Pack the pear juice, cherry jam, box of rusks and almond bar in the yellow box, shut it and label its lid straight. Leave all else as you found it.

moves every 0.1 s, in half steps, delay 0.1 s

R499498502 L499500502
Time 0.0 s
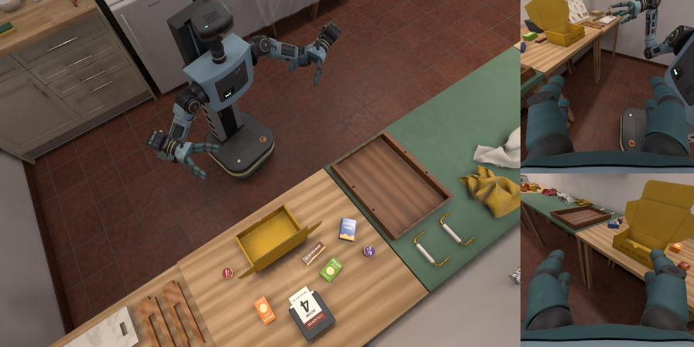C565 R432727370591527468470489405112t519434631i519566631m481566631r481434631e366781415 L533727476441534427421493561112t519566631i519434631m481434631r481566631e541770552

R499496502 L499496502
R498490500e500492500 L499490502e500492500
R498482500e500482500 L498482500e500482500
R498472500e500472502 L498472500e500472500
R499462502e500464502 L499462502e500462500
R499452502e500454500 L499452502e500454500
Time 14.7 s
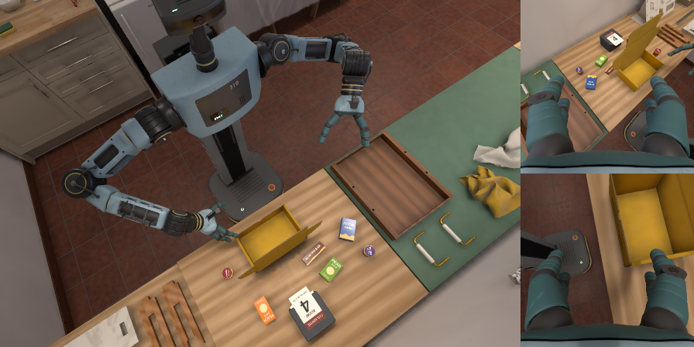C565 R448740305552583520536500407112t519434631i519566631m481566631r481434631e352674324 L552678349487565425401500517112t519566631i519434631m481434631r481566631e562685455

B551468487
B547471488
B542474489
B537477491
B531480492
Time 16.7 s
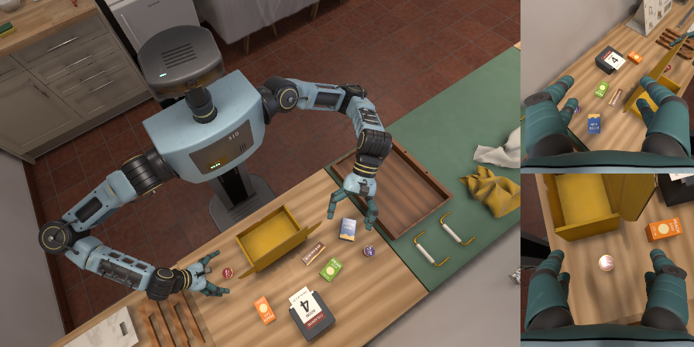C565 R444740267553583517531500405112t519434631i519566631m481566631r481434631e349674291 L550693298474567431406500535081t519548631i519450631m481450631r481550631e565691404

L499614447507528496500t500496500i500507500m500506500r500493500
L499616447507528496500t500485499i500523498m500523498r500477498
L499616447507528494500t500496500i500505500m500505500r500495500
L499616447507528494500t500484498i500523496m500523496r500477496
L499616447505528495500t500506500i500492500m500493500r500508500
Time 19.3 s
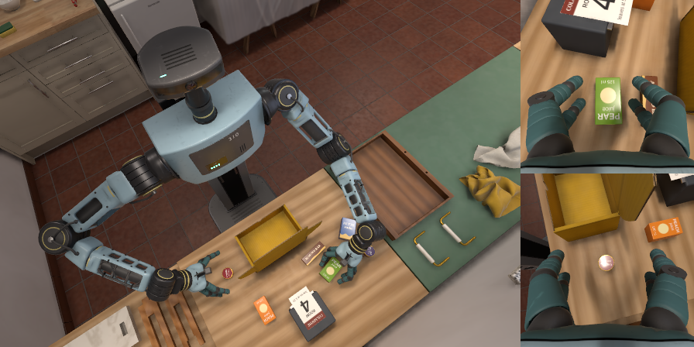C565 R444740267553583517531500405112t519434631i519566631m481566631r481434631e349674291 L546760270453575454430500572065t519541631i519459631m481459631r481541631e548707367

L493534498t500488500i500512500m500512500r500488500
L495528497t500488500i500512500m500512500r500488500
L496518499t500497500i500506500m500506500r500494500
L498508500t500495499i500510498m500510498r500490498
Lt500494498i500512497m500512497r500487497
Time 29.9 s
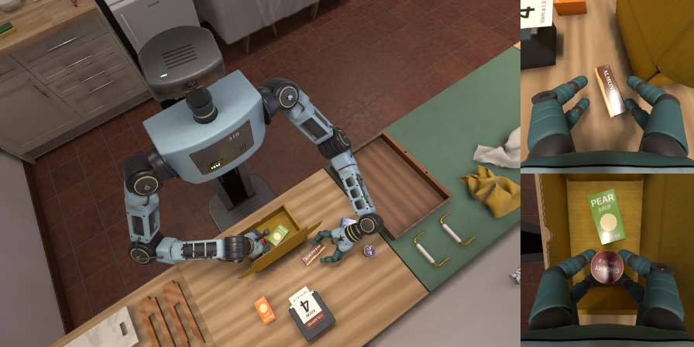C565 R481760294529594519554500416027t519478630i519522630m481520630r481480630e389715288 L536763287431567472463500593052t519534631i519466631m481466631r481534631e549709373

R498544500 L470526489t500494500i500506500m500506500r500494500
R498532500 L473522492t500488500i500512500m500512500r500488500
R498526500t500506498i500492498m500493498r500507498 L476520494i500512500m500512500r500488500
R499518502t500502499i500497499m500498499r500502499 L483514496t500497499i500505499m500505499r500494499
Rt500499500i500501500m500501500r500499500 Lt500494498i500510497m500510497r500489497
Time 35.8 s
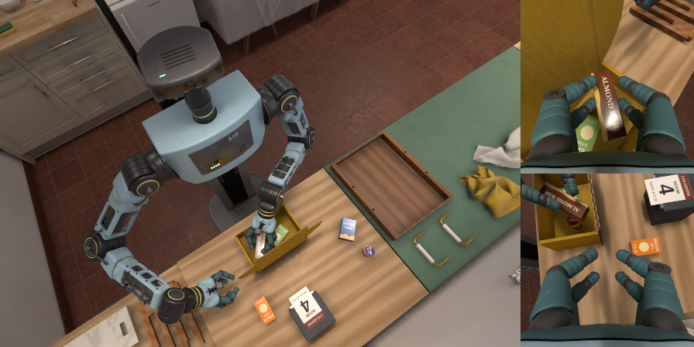C565 R456736257554581523538500408023t519480631i519520631m481520631r481480631e363697288 L480743291476572435406500534026t519522631i519479631m481477631r481523631e525727393

Lr500482494
Lm500520493
Lr500481494
L500502502
L501518504r500481493e507498504
L501538504
L501552504m500521492
L501554504r500480493
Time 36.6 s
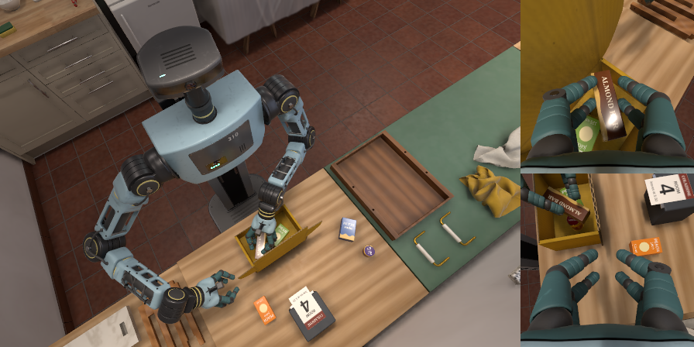C565 R456736257554581523538500408023t519480631i519520631m481520631r481480631e363698288 L480749291476572435406500534026t519522631i519479631m481477631r481523631e525726394

L501546504
L501534504
L500526502
L500522502t500506500i500493500m500516493r500486494
L500514502t500509500i500490500m500511495r500490495
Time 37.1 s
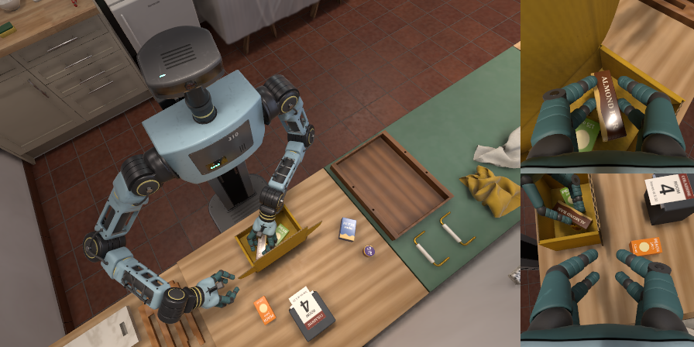C565 R456736257554581523538500408023t519480631i519520631m481520631r481480631e363698288 L480757291476572435406500534028t519523631i519478631m481477631r481523631e525726396

Lm500510495r500492496
L501502504t500505500m500508496r500493497
Lm500507497r500494498
Lm500505498r500495498
Lm500504498r500496498
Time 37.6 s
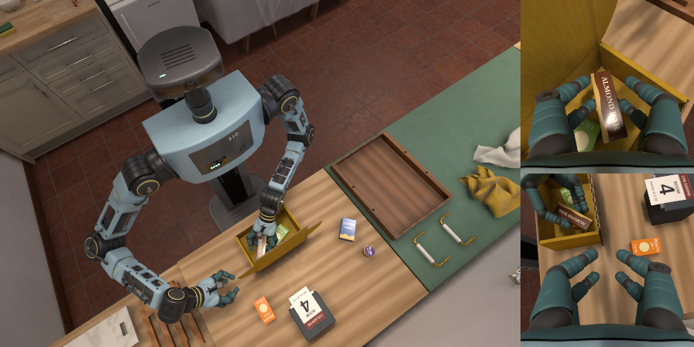C565 R456736257554581523538500408023t519480631i519520631m481520631r481480631e363698288 L481758291476572435406500534046t519531631i519469631m481477629r481524630e525726397

Lm500502499r500498499
Lm500501500r500499500
Lm500499500r500499500
Lm500499501r500501501
Lm500498501r500502501
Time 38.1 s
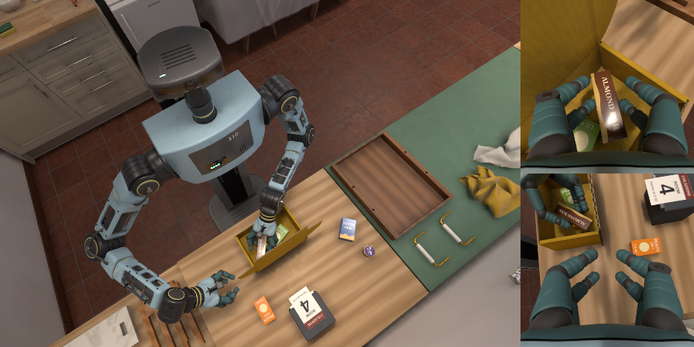C565 R456736257554581523538500408023t519480631i519520631m481520631r481480631e363698288 L480758291476572435406500534046t519531631i519469631m481475629r481525630e525726397

Lm500497501r500503501
Lm500495501r500504501
Lm500495501r500504501
L500486502
L500464502r500502500
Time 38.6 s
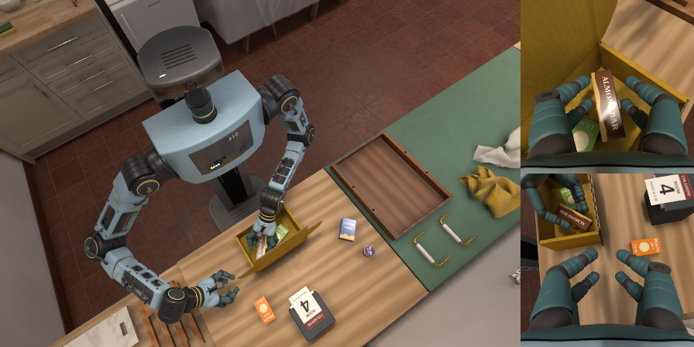C565 R456736257554581523538500408023t519480631i519520631m481520631r481480631e363698288 L480757291476572435406500534046t519531631i519469631m481470631r481530631e525726397

L512446514
L535440532502500501500r500501500e537486515
L562452557507500502500t500511500i500488500m500488500r500512500e558474541
L583468574509500502500t500514500i500486500m500486500r500515500e572460564
L596484585511498503500m500487500r500513500e578444581
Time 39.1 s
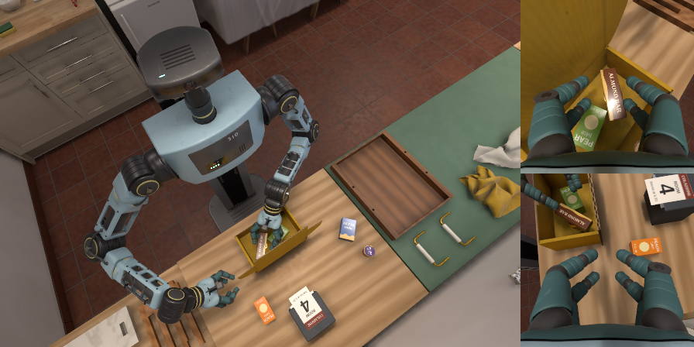C565 R456736257554581523538500408023t519480631i519520631m481520631r481480631e363698288 L489747299476574437406498534061t519539631i519462632m481462631r481538631e533723402

L603494588511498503500
L608500586513498503500
L611502581513498501500
L616500574513498501500
L618500569513498503500
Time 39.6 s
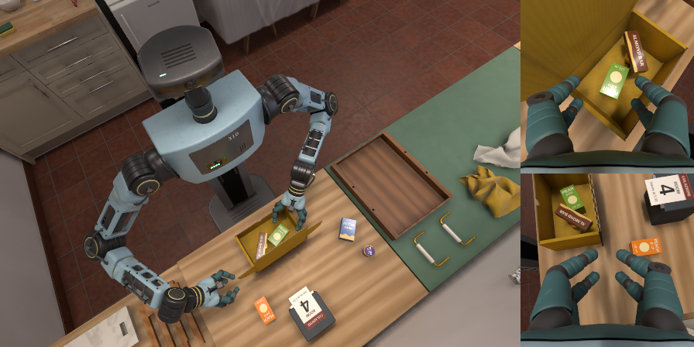C565 R456736257554581523538500408023t519480631i519520631m481520631r481480631e363698288 L512747316475578443406493533073t519545631i519456631m481455631r481545631e550704420

L624500557515498502500
L629500544515498500500
L631498519512498499500
L630498492512496499500
L623496463510494498500
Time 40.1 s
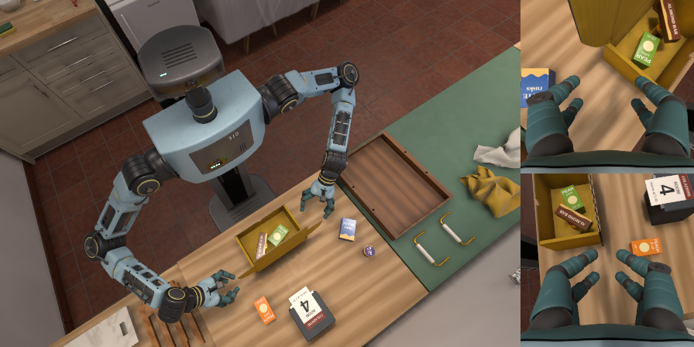C565 R456736257554581523538500408023t519480631i519520631m481520631r481480631e363698288 L539747324475583451405489530073t519545631i519455631m481455631r481545631e561683425

L611494435505494497500
L601492425496494493500
L595492427489494488500
L585492452482494486500
L568492485483494488500
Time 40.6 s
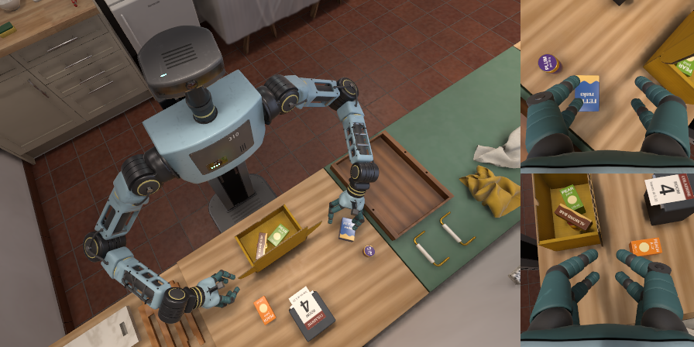C565 R456736257554581523538500408023t519480631i519520631m481520631r481480631e363697288 L562746310481583448404494527073t519545631i519455631m481455631r481545631e560694414

L545492507485496491500
L524496513
hold
hold
L498500500500500498500
